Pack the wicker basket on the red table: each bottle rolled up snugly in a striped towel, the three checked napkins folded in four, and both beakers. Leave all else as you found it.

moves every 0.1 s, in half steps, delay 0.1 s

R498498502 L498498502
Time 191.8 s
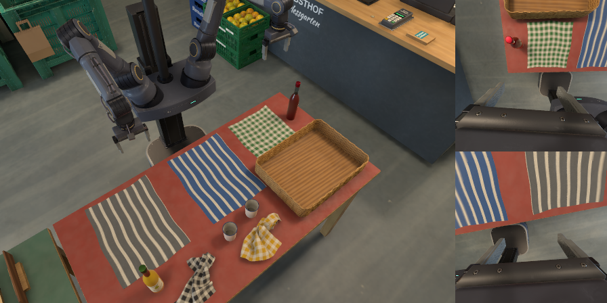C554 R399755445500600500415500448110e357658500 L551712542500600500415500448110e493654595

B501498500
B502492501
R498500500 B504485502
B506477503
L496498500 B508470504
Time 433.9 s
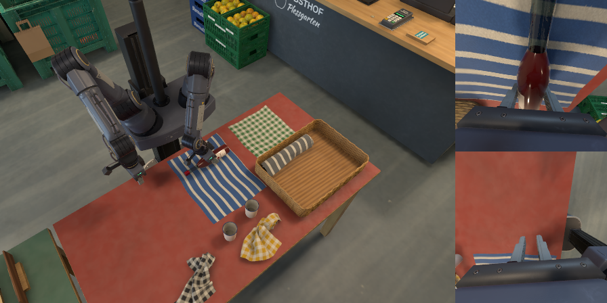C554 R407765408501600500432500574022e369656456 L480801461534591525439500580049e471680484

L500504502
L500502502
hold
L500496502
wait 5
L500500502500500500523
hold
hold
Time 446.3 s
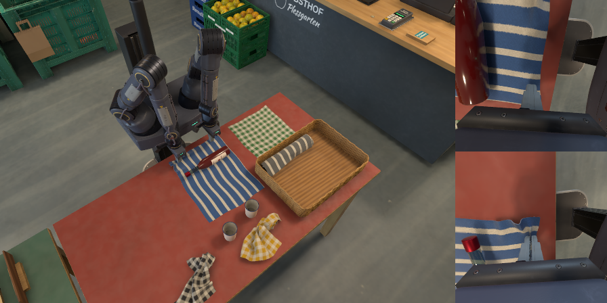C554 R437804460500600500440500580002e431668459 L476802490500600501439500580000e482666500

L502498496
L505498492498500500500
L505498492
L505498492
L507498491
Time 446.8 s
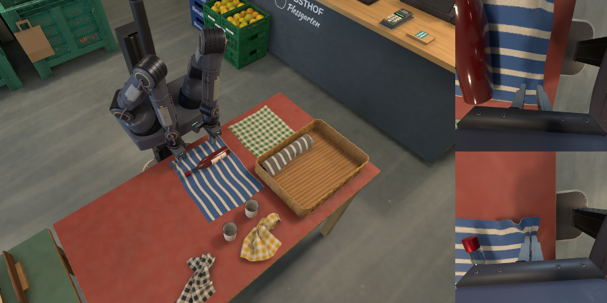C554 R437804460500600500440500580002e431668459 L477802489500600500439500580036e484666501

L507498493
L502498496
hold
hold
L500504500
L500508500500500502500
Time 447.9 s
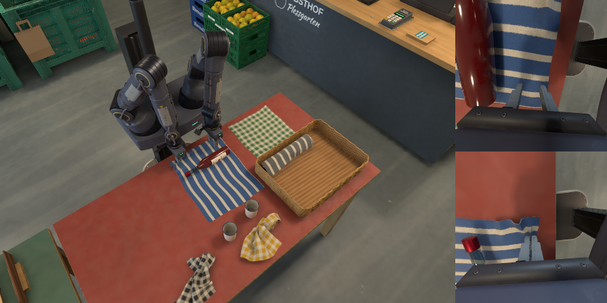C554 R437804460500600500440500580002e431668459 L478804487499600500439500580036e486668499

L498500502
L498504502
hold
L500504500
L500506502
hold
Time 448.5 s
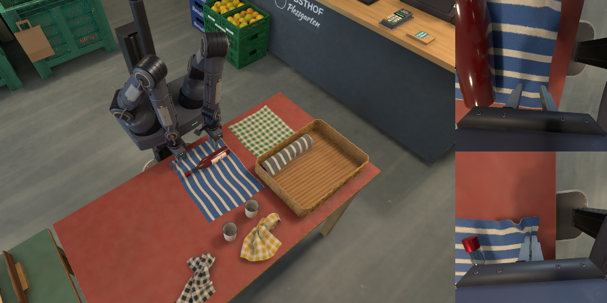C554 R437804460500600500440500580002e431668459 L478804487499600500439500580036e486669499

hold
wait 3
L500504502500498500494
hold
L500502502500500500494
hold
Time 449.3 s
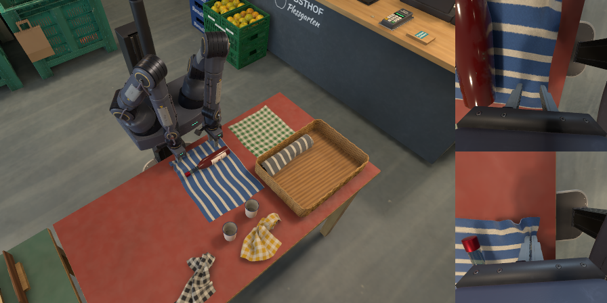C554 R437804460500600500440500580002e431668459 L478804487499600500439499579030e486669499

R498502502 L500504500498500500494
hold
L498504502500500498494
hold
L500504500500500500494
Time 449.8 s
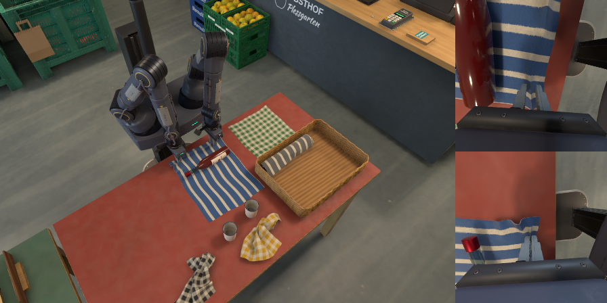C554 R437804460500600500440500580002e431668460 L478804487500600500439500579018e485669499

hold
L500504500498500500496
hold
L500504502500500500497
hold
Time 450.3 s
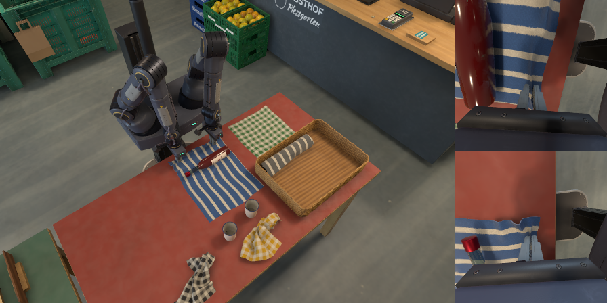C554 R437804460500600500440500580002e431668459 L478804487499600500439500579002e486669499

L500504502500500500497
hold
hold
L500504502500500498504
hold
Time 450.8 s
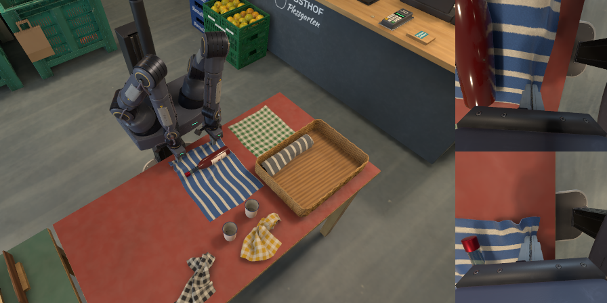C554 R437804460500600500440500580002e431668459 L478804487499600500439500579002e485669499

hold
hold
hold
hold
hold
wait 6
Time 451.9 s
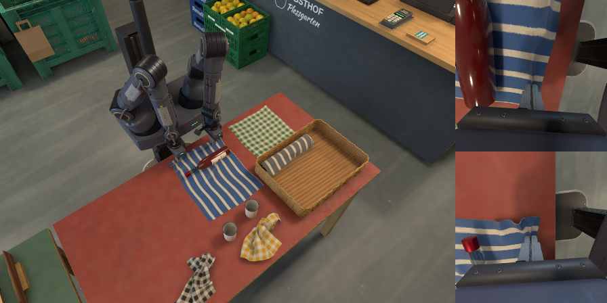C554 R437804460500600500440500580002e431668459 L478804487500600500439500579002e485669499

hold
hold
hold
hold
hold
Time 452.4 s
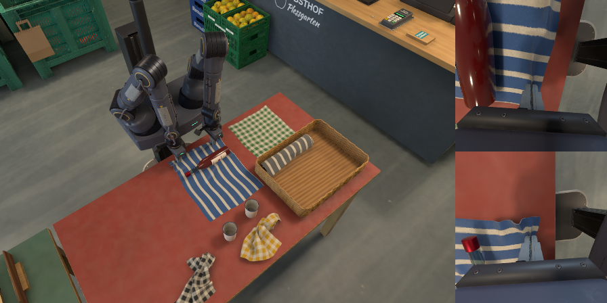C554 R437804460500600500440500580002e431668459 L478804487500600500439500579002e485669499

R500498500 L500500502
R500492498 L500494500
R502480496 L500484500
R504470496500498500500 L502474498
R505464492e447476484 L504466496502498500500
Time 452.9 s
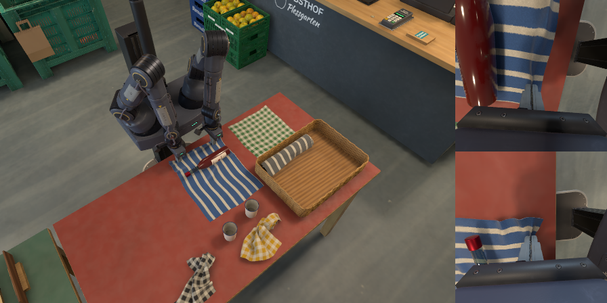C554 R437801459500600500439500580002e425665458 L478802487500600500439500579002e487666503

R507462491502500500500e442478481 L505464494
R512462487504500502500e442484475 L507464491504500502500
R512466483506500505500 L510468487506500505500
R516468480508500505500 L514470483507500507500
R517472478509500507500 L514474481509500507500
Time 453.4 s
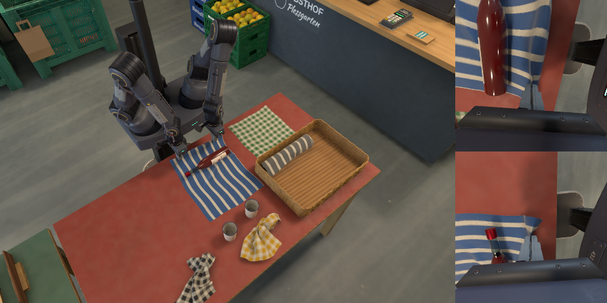C554 R440792455498600503439496579002e411661451 L481793484497600503439496579002e497664514

R519476476509500507500 L516476480509500507500
R519478474509500507500 L517476478509500507500
R519482474511500507500 L517482478509500507500
R519488474511500509500 L517488478511500509500
R521492474511500509500 L519492476511500509500
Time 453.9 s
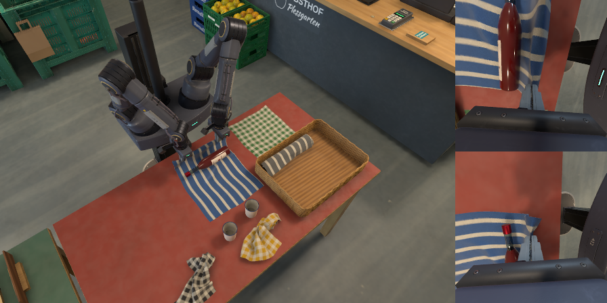C554 R446786448491599513440484578002e408664444 L486787478490599512440484578002e505667515

R521496474511500507500 L519494476511500507500
R519498474511500507500 L519496476511500507500
R519500474511500509500 L519498476511500509500
R519502476511500509500 L517500478511500509500
R516504480511500509500 L514502479511500507500
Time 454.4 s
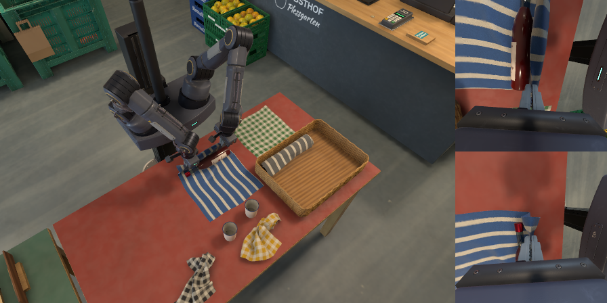C554 R452785441482596524442470576002e413670437 L491786471482596523442470576002e510674510

R514506481511500509500 L514504483511500507500
R512510483511500507500 L512508485511500509500
R512510485511500507500 L512510485511500509500
R510510487511500509500 L512508487511500509500
R510510487511500509500 L512508487511500507500
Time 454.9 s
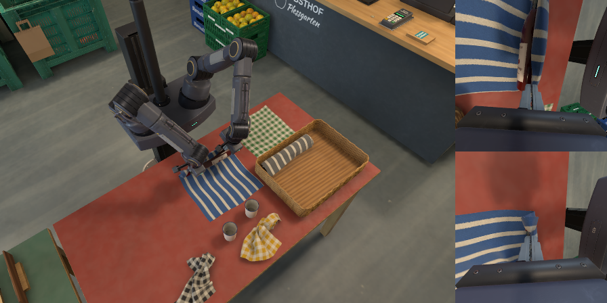C554 R456787436474591534445458572002e419678432 L495788466474591534445458572002e514682503

R510510487509500507500 L510510487511500507500
R507510489509500507500 L509510489509500507500
R507510491509500507500 L507510491507500507500
R505512492507500507500 L507510493507500507500
R505512494507500507500 L505510494509500505500
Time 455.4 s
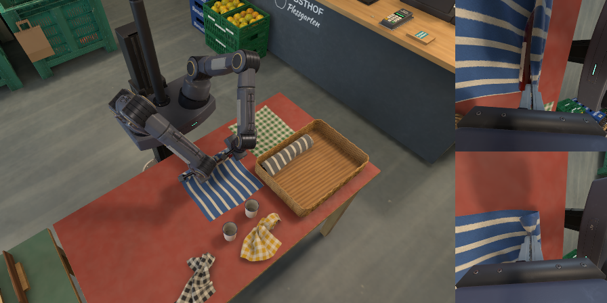C554 R458790432468585542448448568002e424685428 L497790462468585541448448568002e516689498

R505510494507500507500 L505512494508500505500
R503510494508500505500 L505512492508500505500
R502510496506500505500 L505510494508500505500
R502508498506500505500 L502508496506500505500
R502504498504500502500 L502504498504500502500
